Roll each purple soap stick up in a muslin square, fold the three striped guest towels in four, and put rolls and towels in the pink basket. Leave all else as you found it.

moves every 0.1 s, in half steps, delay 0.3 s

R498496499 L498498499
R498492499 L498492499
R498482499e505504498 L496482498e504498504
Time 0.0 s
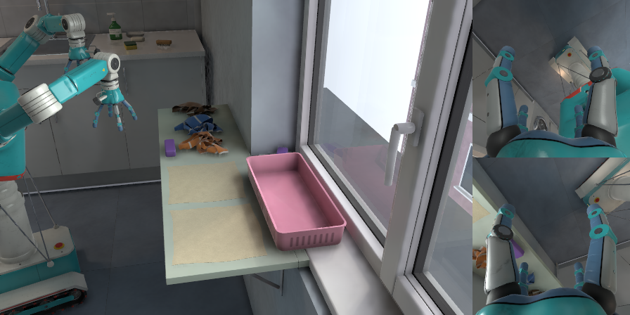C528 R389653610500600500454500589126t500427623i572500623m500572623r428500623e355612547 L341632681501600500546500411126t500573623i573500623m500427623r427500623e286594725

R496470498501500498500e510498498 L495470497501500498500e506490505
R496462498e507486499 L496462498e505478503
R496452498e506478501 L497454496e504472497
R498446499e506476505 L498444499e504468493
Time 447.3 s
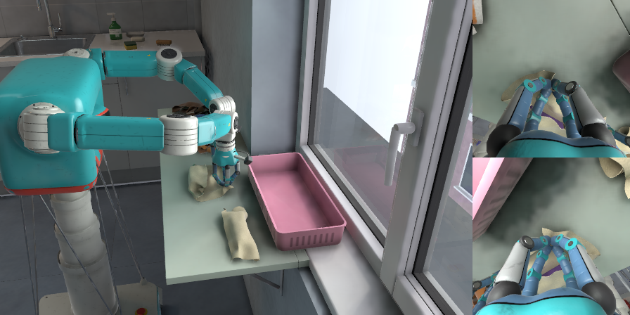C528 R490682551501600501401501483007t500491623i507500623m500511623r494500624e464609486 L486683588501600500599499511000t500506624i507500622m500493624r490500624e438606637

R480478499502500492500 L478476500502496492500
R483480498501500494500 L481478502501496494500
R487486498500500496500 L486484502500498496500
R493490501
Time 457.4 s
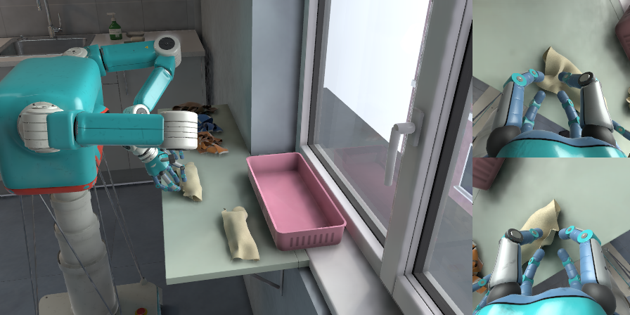C528 R451678544554584510417554486045t500470623i529500623m500529623r471500623e464606486 L446677585553584510583446514034t500524623i524500623m500476623r476500623e437596639

R508482511497500519500 L500472536496500522500
R507482513497500519500 L499472538496500521500
R505484512496500521500 L497474537496500521500
R506484510496500521500 L500472536496500522500
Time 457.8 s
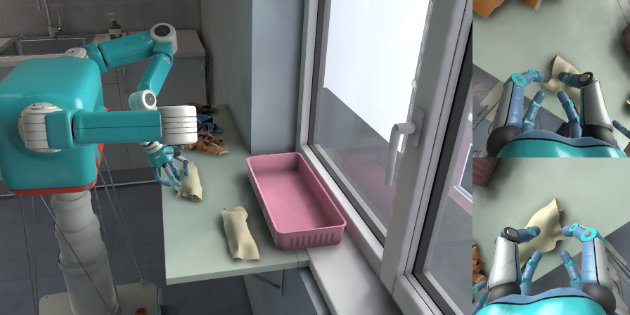C528 R452674546542591507411542485049t500468623i531500623m500531623r469500623e464601483 L446671592540591507590459515034t500524623i524500623m500476623r476500623e431587651

R508484511496500521500 L500472536496500522500
R508484511497500519500 L500472536496500521500
R509488513497500519500 L502474537496500521500
R510490516496500518500 L504476538496500518500e468486533
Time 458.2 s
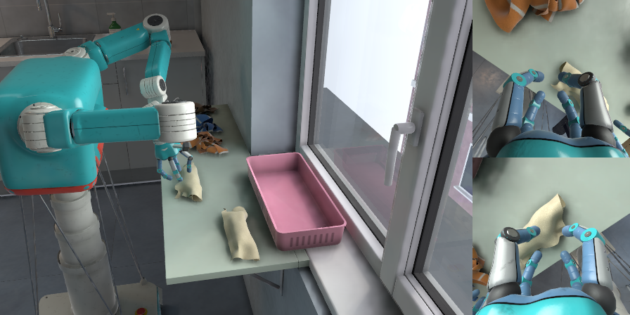C528 R453671548527596505405527483050t500468623i531500623m500531623r468500623e463599481 L445666600525597504595475516034t500524623i524500623m500476623r476500623e423582662

R511492519496500518500 L505478538496500516500e471486528
R509494522496500516500 L507480539497500514500
R508496524497500514500 L507482539498500513500
R512496526499500515500 L508482542499500511500
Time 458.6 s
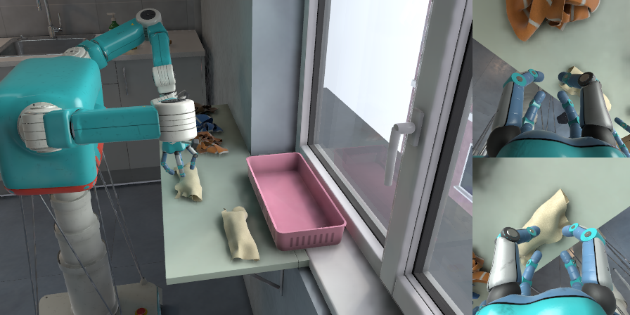C528 R456669552513599502402513483050t500468623i531500623m500531623r468500623e463598482 L446661609511599501598489516034t500524623i524500623m500476623r476500623e416579670

R509498522498500513500 L507484535499500511500
R506498514498500508500 L505488525500500509500
R503498508500500504500 L503492513
hold
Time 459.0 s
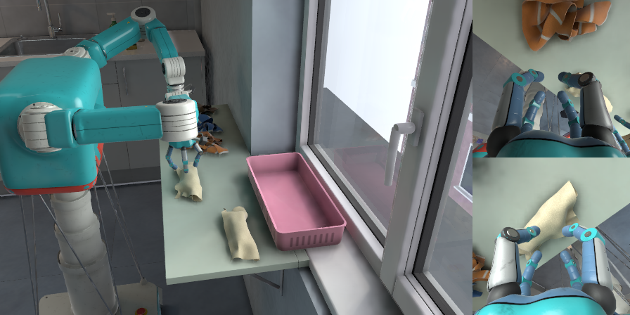C528 R458669557502600500401502483050t500468623i531500623m500531623r468500623e463600486 L448658618501600500599499517034t500524623i524500623m500476623r476500623e411578675

L497496501
hold
hold
Rt500497501i505500501m500503501r496500501
Rt500487503i519500503m500513503r482500503
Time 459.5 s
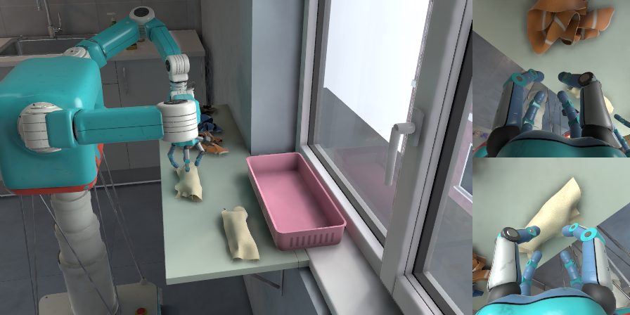C528 R458669558500600500401500483050t500468623i531500623m500531623r468500623e463601487 L448657620500600500599500517034t500524623i524500623m500476623r476500623e410578676

Rt500474503i545500497m500528503r459500499 L498498499
Rt500468500i554500489m500536499r449500491
Rt500471497m500530497r456500486
Ri524500489r474500488
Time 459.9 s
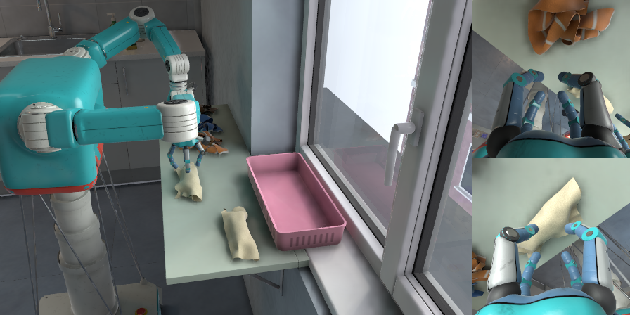C528 R458669558500600500401500483072t500457626i548500626m500542626r453500626e463601487 L448657620500600500599500517034t500524623i524500623m500476623r476500623e410578675

Rt500491498i511500492r487500492
Ri509500493r492500494
Rt500500499r493500495
Rt500512500m500491500
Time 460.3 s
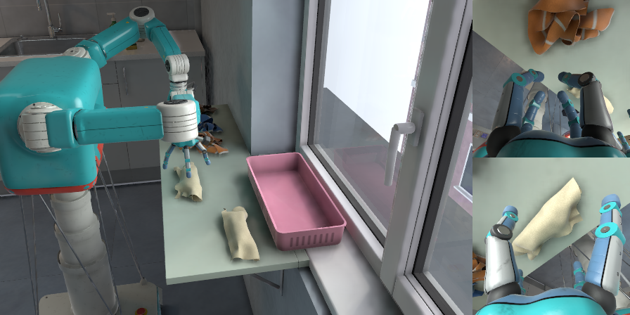C528 R458669558500600500401500483126t500428623i590500614m500571624r410500614e463601487 L448657620500600500599500517034t500524623i524500623m500476623r476500623e410578675

R499498502i501500499m500489500
R500500504t500512500m500489500
R499502506t500508500m500490499
R499504506t500506499m500490499
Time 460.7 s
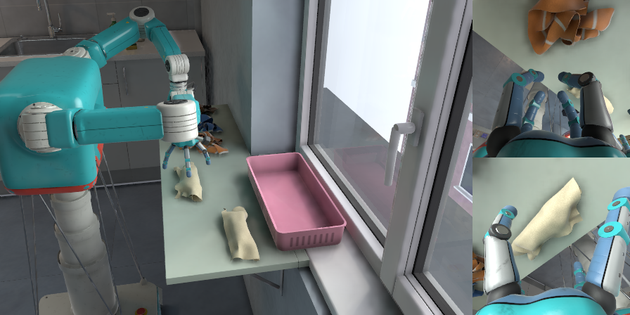C528 R458669558500600500401500483115t500436624i596500608m500565624r404500609e463601487 L448657620500600500599500517034t500524623i524500623m500476623r476500623e410578675

R501502507t500505500m500490500
R501502507t500505500m500489500
R499502506t500506500m500488500
R499502506t500507500m500489500
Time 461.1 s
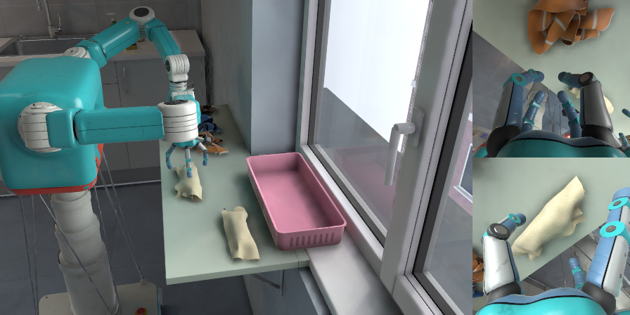C528 R459671560500600500401500483095t500445623i596500609m500553623r404500608e463602489 L448657620500600500599500517034t500524623i524500623m500476623r476500623e410578675

R499502506t500508500m500489500
R499502506t500508500m500495500
R501502507t500507500m500495500
R501502507t500506500
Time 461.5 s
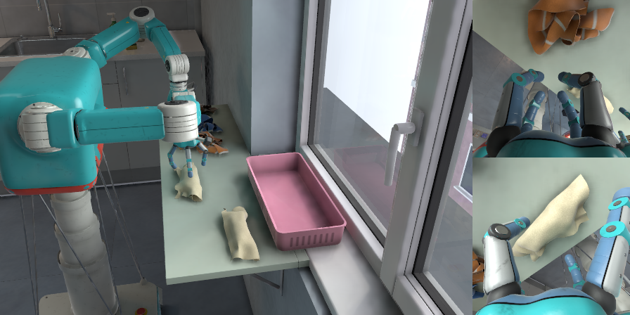C528 R459672561500600500401500483075t500453623i596500609m500541623r404500608e463603490 L448657620500600500599500517034t500524623i524500623m500476623r476500623e410578675

R500504504t500505499i499500501m500489498r501500501
R500502504t500503500i500500499m500498500r501500500
R501502507t500506499i499500501m500491498r501500501
R501502507t500503501i501500499m500504501r500500499
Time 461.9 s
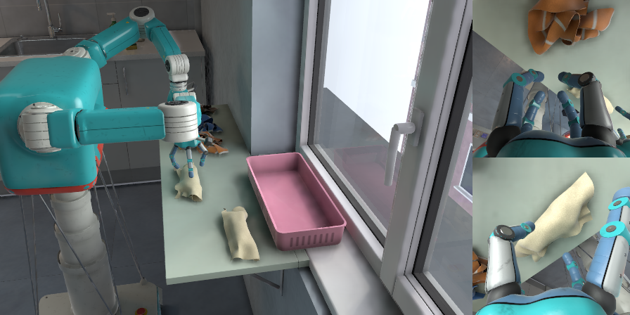C528 R459673563500600500401500483061t500461623i596500609m500535623r404500608e463604492 L448657620500600500599500517034t500524623i524500623m500476623r476500623e410578675

R499502506t500502500r499500499
R499502506m500505501e499496506
R501502507
R501500507
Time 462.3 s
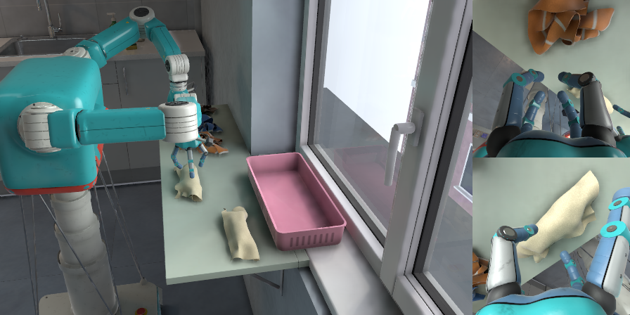C528 R460674564500600500401500483055t500465623i596500608m500533623r405500609e463604493 L448657620500600500599500517034t500524623i524500623m500476623r476500623e410578675

hold
R499500502
hold
R498498499
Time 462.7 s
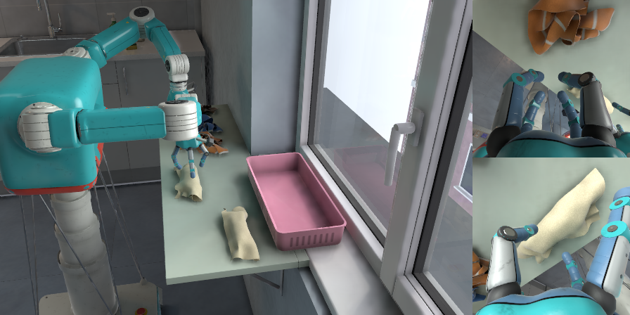C528 R460675565500600500401500483057t500465623i596500608m500535623r404500608e463604495 L448657620500600500599500517034t500524623i524500623m500476623r476500623e410579675

hold
Rt500499500m500501500
R500500500
R502506501
R502514501m500501500
R502520501
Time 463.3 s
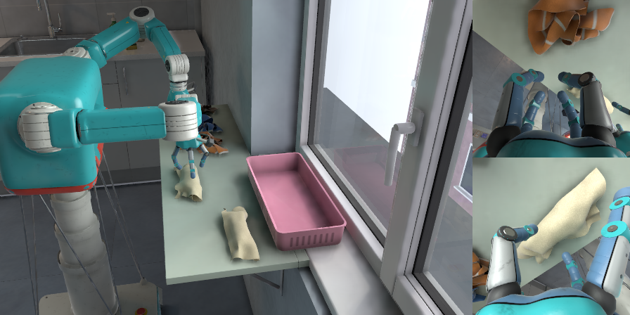C528 R460675566500600500401500483058t500464623i596500608m500536623r404500608e463604495 L448657620500600500599500517034t500524623i524500623m500476623r476500623e410578675

R502524501
R500524500
R498524499
R500524500
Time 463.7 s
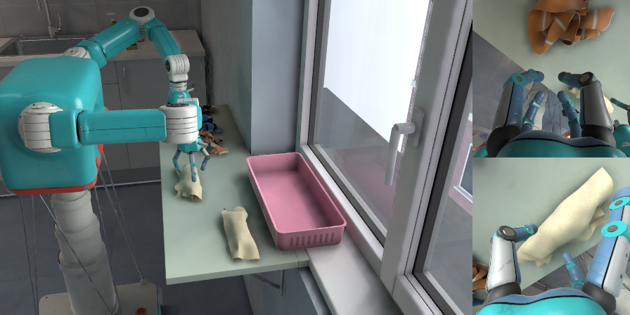C528 R461680566500600500401500483059t500464623i596500608m500536623r404500608e463607496 L448657620500600500599500517034t500524623i524500623m500476623r476500623e410579675

R500520500
R498514499
R498506499
hold
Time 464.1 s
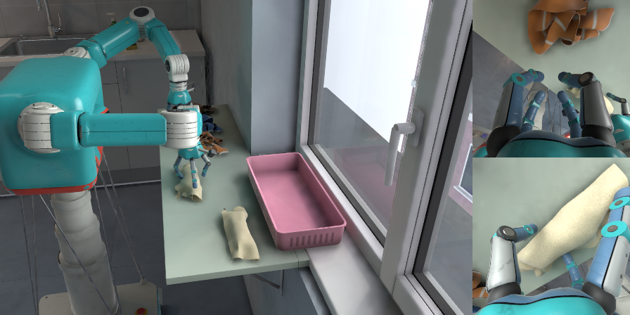C528 R461686566500600500401500483059t500464623i596500608m500537623r404500608e462611496 L448657620500600500599500517034t500524623i524500623m500476623r476500623e410579675

hold
Rt500505500m500495500
hold
Rm500495500
Rt500504500m500494500
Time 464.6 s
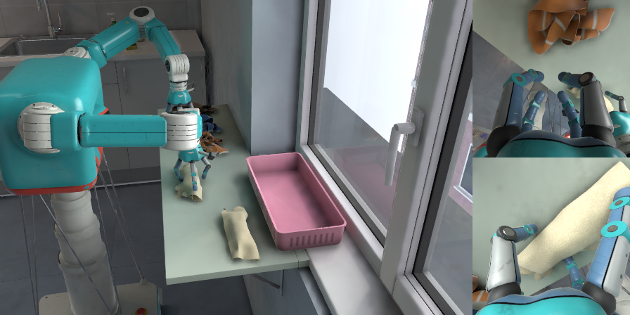C528 R461687566500600500401500483058t500464623i596500608m500536623r404500608e462612496 L448657620500600500599500517034t500524623i524500623m500476623r476500623e410579675

Rt500504500m500494500
Rt500504500
Rt500504500m500494499
Rt500504500m500494499
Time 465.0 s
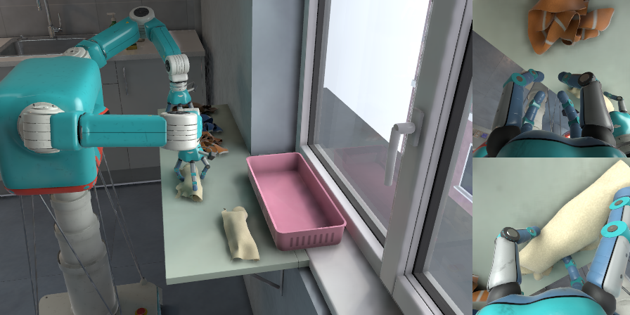C528 R461687566500600500401500483047t500470623i596500608m500531624r404500608e462612496 L448657620500600500599500517034t500524623i524500623m500476623r476500623e410579675

Rt500504500m500494499
Rt500505500
Rt500505500m500494500
Rt500501500
Rm500493499
